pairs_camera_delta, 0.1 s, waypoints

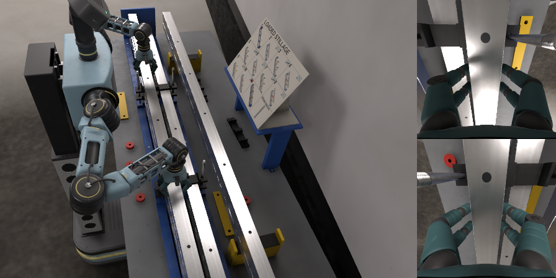R -128 185 1262, -8 67 74, 96 -15 24, 43, tips 19 -29 130, 19 30 131, -19 30 131, -19 -29 131. L -321 -345 1724, -8 67 74, -96 14 -24, 43, tips 19 28 130, 19 -31 131, -19 -31 131, -19 28 131. Base. Camera 1265, 8 -67 -74

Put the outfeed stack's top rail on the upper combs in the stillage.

R: position x=+1 y=-2 z=-3 rotation rx=+0.0 ry=+0.1 rz=-0.1 grip=-15 thumb thumb_x=+0 thumb_y=+25 thumb_z=-9 index index_x=+0 index_y=-38 index_z=-16 middle middle_x=+0 middle_y=-38 middle_z=-16 ring ring_x=+0 ring_y=+37 ring_z=-16 | L: position x=+0 y=-2 z=-3 rotation rx=+0.1 ry=+0.2 rz=-0.2 grip=-15 thumb thumb_x=+0 thumb_y=-25 thumb_z=-9 index index_x=+0 index_y=+39 index_z=-16 middle middle_x=+0 middle_y=+39 middle_z=-16 ring ring_x=+0 ring_y=-37 ring_z=-17 | base forward=-1 left=+0 turn_left=+0.0
